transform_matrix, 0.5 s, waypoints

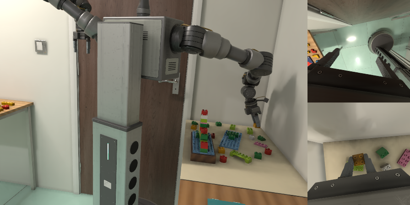R 577 -504 66, 17 -36 -92, -85 -52 5, 30. L 140 545 426, 0 0 -100, 0 -100 0, 110. Base. Camera -896 -687 496, 82 52 -24, 55 -84 6
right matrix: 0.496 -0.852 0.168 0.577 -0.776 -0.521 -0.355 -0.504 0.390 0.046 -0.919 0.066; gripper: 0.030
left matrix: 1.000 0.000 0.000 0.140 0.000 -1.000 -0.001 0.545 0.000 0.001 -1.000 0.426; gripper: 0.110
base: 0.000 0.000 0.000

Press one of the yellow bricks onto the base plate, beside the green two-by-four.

right matrix: 0.889 -0.387 0.243 0.521 -0.339 -0.916 -0.215 -0.451 0.306 0.109 -0.946 0.071; gripper: 0.000
left matrix: 1.000 0.000 0.000 0.140 0.000 -1.000 0.000 0.545 0.000 0.000 -1.000 0.426
